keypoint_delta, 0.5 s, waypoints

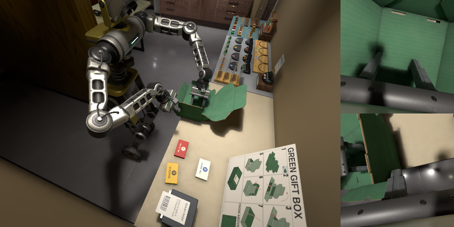R 55 662 561, 57 82 10, -34 34 -88, 0. L 183 737 657, -15 92 -37, -93 0 37, 60. Base. Camera 1574, 1 78 63, 100 -2 0

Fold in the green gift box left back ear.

R458518469490507496487507487 L498506501496501502505502499 B500500500
